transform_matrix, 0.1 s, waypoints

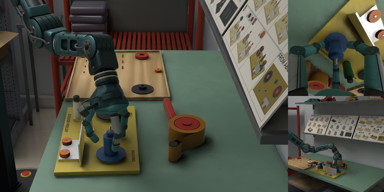R 588 -297 73, 0 0 -100, -68 74 0, 62, tips 0 -40 152, 33 19 153, -34 20 153. Base. Camera 1012 -1202 688, -31 84 -44, 94 35 1
matrix: -0.737 -0.676 0.001 0.588 -0.676 0.737 0.004 -0.297 -0.004 0.002 -1.000 0.073; gripper: 0.062; thumb: 0.000 -0.040 0.152; index: 0.033 0.019 0.153; middle: -0.034 0.020 0.153
base: 0.000 0.000 0.000

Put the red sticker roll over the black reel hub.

gripper: 0.069; thumb: 0.000 -0.043 0.152; index: 0.037 0.021 0.153; middle: -0.036 0.021 0.152
base: 0.000 0.000 0.001
